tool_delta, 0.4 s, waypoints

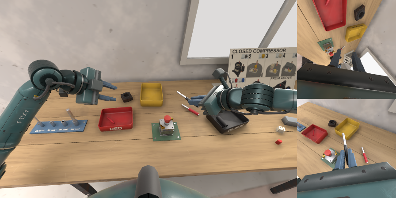R 178 345 372, -47 62 62, 70 -16 69, 10. L -136 305 371, 56 68 48, 5 -61 79, 34. Base. Head 0 42. Camera 526, 0 67 74, 100 0 0

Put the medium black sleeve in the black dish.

R545448509524509476490 L417513544515479524500 B500500500
